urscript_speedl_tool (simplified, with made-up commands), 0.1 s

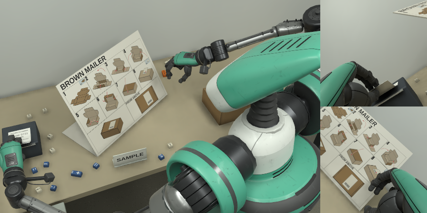R 57 944 1115, -26 96 9, -89 -28 35, 30, tips 15 24 124, 24 69 125, 6 70 125, -10 40 66, -22 39 60. L -484 984 809, -27 57 77, 19 82 -54, 0, tips 15 -44 123, 24 -54 125, 6 -54 124, -10 -42 57, -22 -42 51. Base. Camera 1089, 0 70 71, 100 0 0

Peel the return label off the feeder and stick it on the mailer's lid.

right: speedl(in_tool([0.000, 0.000, 0.000, 0.00, 0.00, 0.00]), a=5)
right: rq_move(174)
right: set_thumb([0.000, 0.000, 0.000])
right: set_index([0.000, 0.000, 0.000])
right: set_middle([0.000, 0.000, 0.000])
right: set_ring([0.000, 0.000, 0.000])
right: set_little([0.000, 0.000, 0.000])
left: speedl(in_tool([-0.003, -0.111, -0.113, 0.00, 0.00, 0.00]), a=5)
left: rq_move(255)
left: set_thumb([0.000, 0.000, 0.000])
left: set_index([0.000, 0.000, 0.000])
left: set_middle([0.000, 0.000, 0.000])
left: set_ring([0.000, 0.000, 0.000])
left: set_little([0.000, 0.000, 0.000])
set_base([0.000, 0.000, 0.00])
